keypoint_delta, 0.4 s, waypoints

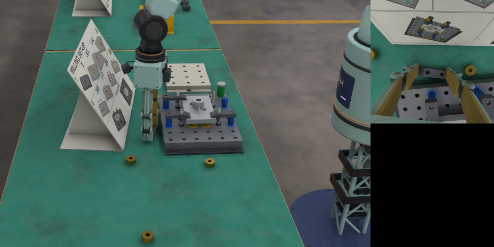R -82 887 1491, 0 100 0, 13 0 99, 79. Camera 904, 2 50 86, 100 -3 0

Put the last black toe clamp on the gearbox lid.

R500481500502501510499501490
